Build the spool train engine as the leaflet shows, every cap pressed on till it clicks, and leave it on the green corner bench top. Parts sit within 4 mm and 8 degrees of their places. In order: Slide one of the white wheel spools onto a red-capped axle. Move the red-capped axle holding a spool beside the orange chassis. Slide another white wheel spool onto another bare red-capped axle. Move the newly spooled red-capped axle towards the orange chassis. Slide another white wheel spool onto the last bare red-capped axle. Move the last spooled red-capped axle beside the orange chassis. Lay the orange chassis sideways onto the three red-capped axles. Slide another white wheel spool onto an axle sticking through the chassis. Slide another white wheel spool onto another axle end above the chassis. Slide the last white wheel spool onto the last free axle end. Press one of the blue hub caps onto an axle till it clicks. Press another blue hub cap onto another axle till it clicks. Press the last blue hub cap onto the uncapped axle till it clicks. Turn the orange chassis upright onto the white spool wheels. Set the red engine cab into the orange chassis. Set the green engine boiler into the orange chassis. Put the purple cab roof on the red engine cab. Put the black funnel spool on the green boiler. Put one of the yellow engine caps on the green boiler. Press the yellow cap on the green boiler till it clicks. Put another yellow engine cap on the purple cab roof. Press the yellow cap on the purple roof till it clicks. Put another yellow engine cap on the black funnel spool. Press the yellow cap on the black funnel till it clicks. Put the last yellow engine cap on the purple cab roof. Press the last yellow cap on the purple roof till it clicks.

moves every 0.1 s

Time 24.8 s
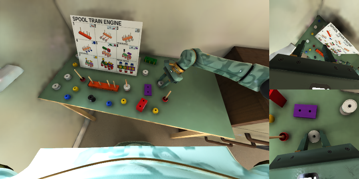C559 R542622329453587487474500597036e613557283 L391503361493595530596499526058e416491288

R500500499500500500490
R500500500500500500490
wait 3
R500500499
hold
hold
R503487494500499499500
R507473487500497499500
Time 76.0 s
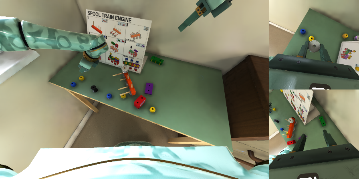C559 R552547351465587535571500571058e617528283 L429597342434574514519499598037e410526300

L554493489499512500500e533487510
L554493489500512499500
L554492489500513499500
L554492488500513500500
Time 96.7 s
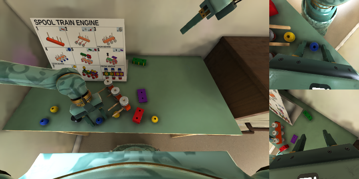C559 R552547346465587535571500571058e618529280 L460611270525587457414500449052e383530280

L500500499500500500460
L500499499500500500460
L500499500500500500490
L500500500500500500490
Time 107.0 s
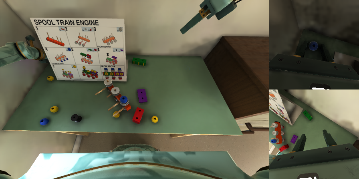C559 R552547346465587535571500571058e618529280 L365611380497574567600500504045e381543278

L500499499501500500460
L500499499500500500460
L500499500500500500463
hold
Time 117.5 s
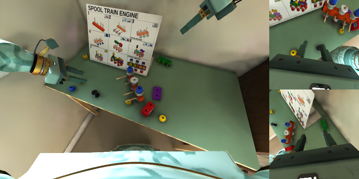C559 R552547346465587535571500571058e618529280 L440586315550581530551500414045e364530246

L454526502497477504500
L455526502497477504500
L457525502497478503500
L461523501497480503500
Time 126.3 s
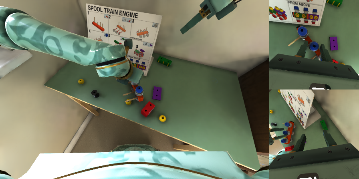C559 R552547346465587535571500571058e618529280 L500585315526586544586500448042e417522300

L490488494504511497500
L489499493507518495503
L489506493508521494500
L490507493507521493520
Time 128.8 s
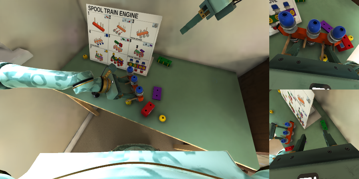C559 R552547346465587535571500571058e618529280 L496601309572564526533500406067e388544284

L500499500500500500460
L500499499500500500490
L500499499500500500490
L500500500500500500490
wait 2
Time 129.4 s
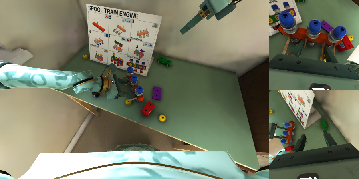C559 R552547346465587535571500571058e618529280 L496601309572564526533500406065e388544284

hold
hold
L498489502499497502500e503486504
L497479504498494505500e503478506
L496482505496488510500e511479511
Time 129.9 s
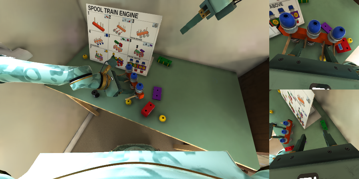C559 R552547346465587535571500571058e618529280 L495596310566569529540500408065e388539286

L495490505493483514500e521480517
L494494505491481515500e525478519
L494496505490480514500e528478518
L494497506490480513500e528479516
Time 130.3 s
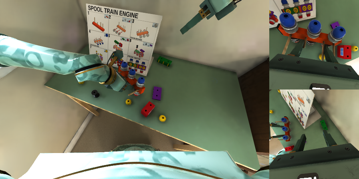C559 R552547346465587535571500571058e618529280 L492594313540585533565500424065e398530293

L494497506489480513500e528481514
L493498505487480512500e525483511
L494498504486481510500
L494499504486481509500
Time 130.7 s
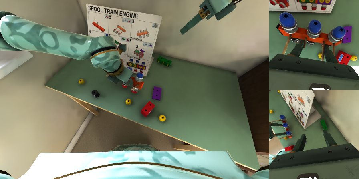C559 R552547346465587535571500571058e618529280 L489594316515596523584500446065e410523298

L494499504485481509500
L495499503484481507500
L496499503484480506500
L496500503484480505500
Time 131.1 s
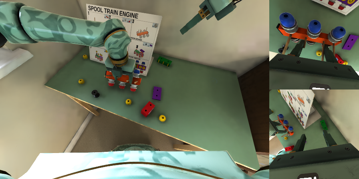C559 R552547346465587535571500571058e618529280 L487594318500600500597500474065e417523301

L497501502484481503500
L498503501483481502500
L499505500483481501500
L501506498483481499500
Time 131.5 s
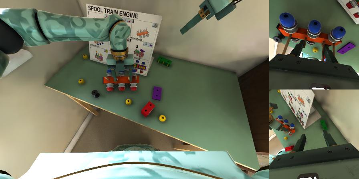C559 R552547346465587535571500571058e618529280 L486596318501597474600500504065e421527302

L501506497483480498500
L502506497483480497500
L503506496484481496500
L503505496485482495500
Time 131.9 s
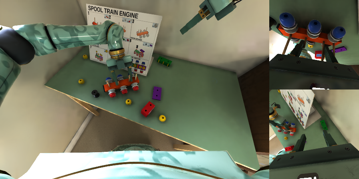C559 R552547346465587535571500571058e618529280 L488599317517587453594500533065e420536302

L503504497486483494500
L502503499489487495500
L501502499493491496500
L501500499497495498500
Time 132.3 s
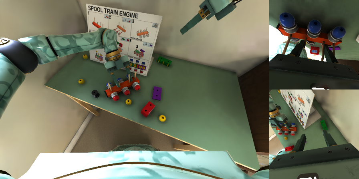C559 R552547346465587535571500571058e618529280 L488600316532577445587500550065e416543301

hold
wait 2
L500500499
L500502499499500500500
L500503499
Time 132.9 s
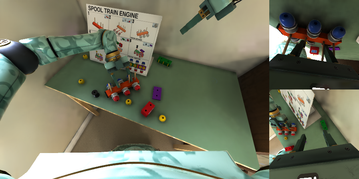C559 R552547346465587535571500571058e618529280 L489601316532577445586500551065e416544301

L500503500
L500503500
L500503499
L500503499
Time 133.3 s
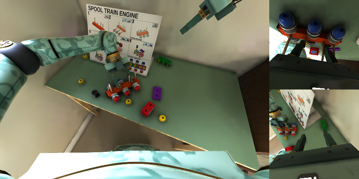C559 R552547346465587535571500571058e618529280 L489602316533577445586500550065e417545301

L500499499
hold
hold
hold
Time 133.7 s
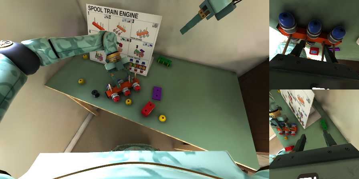C559 R552547346465587535571500571058e618529280 L489602316532577445586500550065e417545301

hold
hold
L499499500500500500512
hold
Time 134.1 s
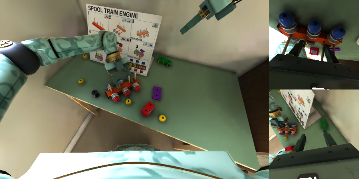C559 R552547346465587535571500571058e618529280 L488602316532577445586500550078e417545301

L500500499
L500500499
hold
hold
R493508488500492500500 L500483499
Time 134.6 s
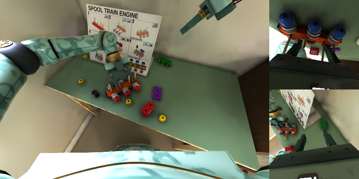C559 R552547346465587535571500571058e618529280 L488602316532577445586500550077e416545301

R485518476500483500500 L500465499501500500500
R481523468500477500500 L500455500504500502500
R479525465500475500500 L498452501508500505500
R479527464500474500500 L487455503514500509500
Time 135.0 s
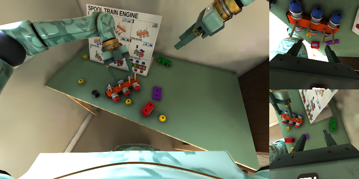C559 R544557334456587523545500589058e621535278 L488585317530581450586500551077e414534301

R479527463500474500497 L475460506518500511500
R479527463500474500500 L463468509520500512500
R479527464500474500500 L454476510520500512500
R479527464499474500500 L450481511520500512500
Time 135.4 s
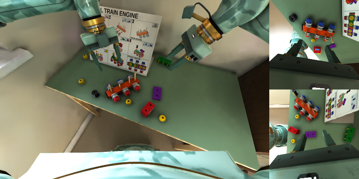C559 R535569318451587504507499600055e620541278 L473570321515596476586499551077e404518294

R480527463499474500500 L449484512520500513500
R481527464500474500500 L449484512520500513500
R481527464500474500500 L448483512520500513500
R481526464500474500500 L448483512520500513500
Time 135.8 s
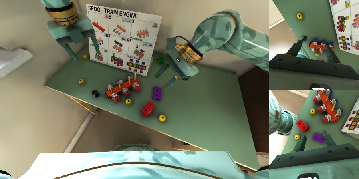C559 R526582302453587484467500595055e616546281 L451563326497600507586499551077e392509283

R481526464500475500500 L448483512520500513500
R483526466500476500500 L450485511519500512500
R484523469500478500500 L454488510518500511500
R488518476500483500500 L464495509514500509500
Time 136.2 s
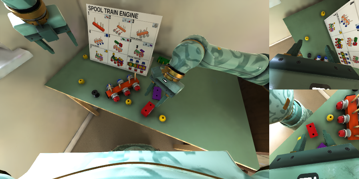C559 R518593287462587468435500576055e609552287 L429557331480591535586499551077e381507270

R492513483500488500500 L476501506510500507500
R496506492500494500500 L489502502505500504500
R499501497500498500500 L497501500
hold
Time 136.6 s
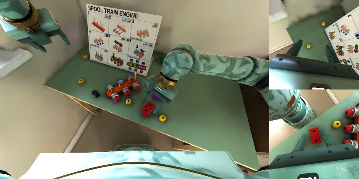C559 R516596283466587464427500568055e605553289 L423557333475587543586500550077e378509267

hold
R500511501
R500523501
R501522500
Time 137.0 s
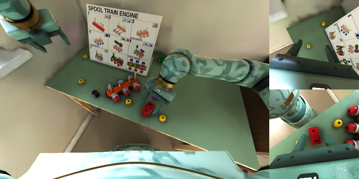C559 R516601283466587464427500568055e605556289 L423557333475587543586500550077e378509267

R501515500
R500509500
R500505500
hold
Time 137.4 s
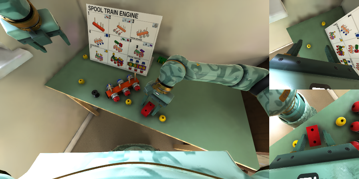C559 R516606283466587464427500568055e605558288 L423557333475587543586500550077e378509267

hold
R500500499500500500460
R500500499500500500460
R500499499500500500462
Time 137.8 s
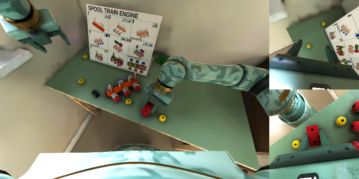C559 R516607283466587464427500568033e605558288 L423557333475587543586500550077e378509267

hold
hold
R500500500
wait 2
R498486508500501500500
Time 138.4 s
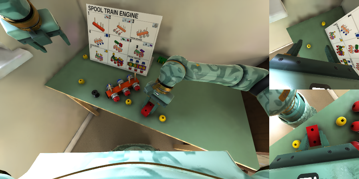C559 R516606283466587464427500568033e605558288 L423557333475587543586500550077e378509267

R496472519500503500500
R493467530500506500500
R491469537500509500500
R491471542500510500500
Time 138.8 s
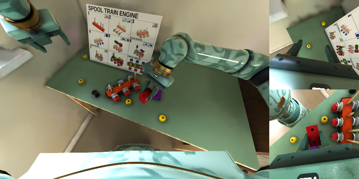C559 R513592298463587468435500576033e602551292 L423557333475587543586500550077e378509267

R491473543500510500500
R491475542501510500500
R492477538501510500500
R494482529501508500500
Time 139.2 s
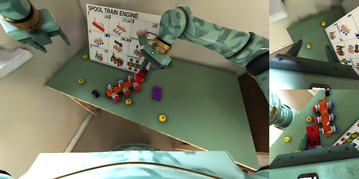C559 R510582316459587474447500585033e596545297 L423557333475587543586500550077e378509267

R496488520501505501500
R498493511
R499498503500501500500
hold
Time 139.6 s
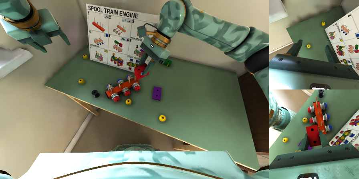C559 R509580320458587475450500586033e594543298 L423557333475587543586500550077e378509267

hold
R500499499
hold
R495499501
R486500505
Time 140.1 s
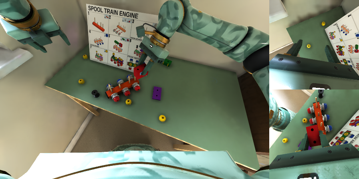C559 R507580320458587475449500586033e593543298 L423557333475587543586500550077e378509267

R479501507
R476501508
R480503507
R488506504
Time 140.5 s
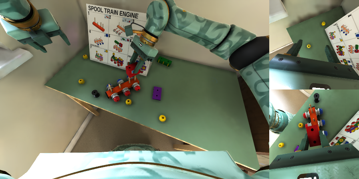C559 R498581324458587475449500586033e584543302 L423557333475587543586500550077e378509267

R495506502
R499505501
R500504499
R500504499
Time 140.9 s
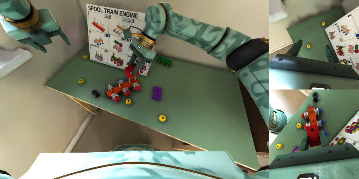C559 R497584324458587475449500586033e583544302 L423557333475587543586500550077e378509267

R500503499
hold
hold
hold
R501509500
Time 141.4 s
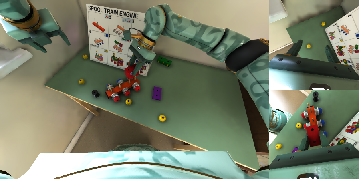C559 R497585324458587475449500586033e583545302 L423557333475587543586500550077e378509267

R501519500
R500524500
R500524500
R500520499
